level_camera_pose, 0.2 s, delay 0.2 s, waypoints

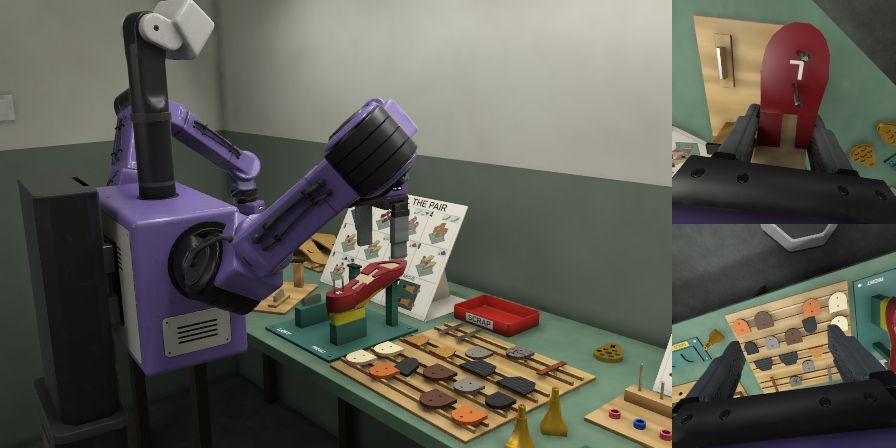R 71 318 1162, 0 100 0, -52 0 86, 94. L -251 476 1765, -1 100 0, -90 -1 43, 53. Base. Camera 621, -1 23 97, 100 3 0
R518579540500600500448500586094 L437619691499600500410499543053 B500500500

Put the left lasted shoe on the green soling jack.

L451616678500600500415500553044
